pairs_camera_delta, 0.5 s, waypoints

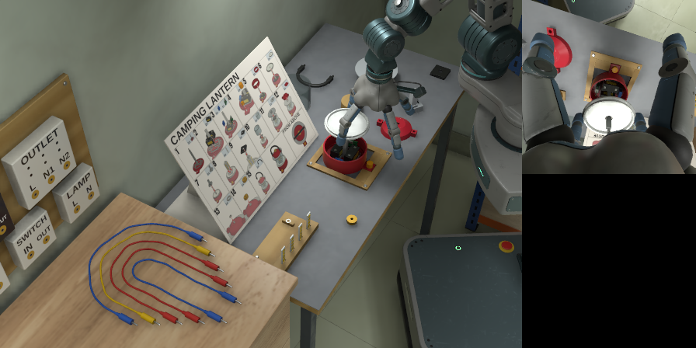R 267 -112 1804, 1 68 73, -88 35 -31, 160, tips 0 -111 148, 110 0 149, 0 87 157, -88 0 157. Base. Camera 1370, -3 -68 -73

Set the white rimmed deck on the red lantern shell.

position x=+0 y=+3 z=+4 rotation rx=+0.0 ry=-0.1 rz=+0.1 index index_x=+0 index_y=+0 index_z=+0 middle middle_x=+0 middle_y=-16 middle_z=+3 ring ring_x=+15 ring_y=+0 ring_z=+4 | base forward=+0 left=+0 turn_left=+0.0
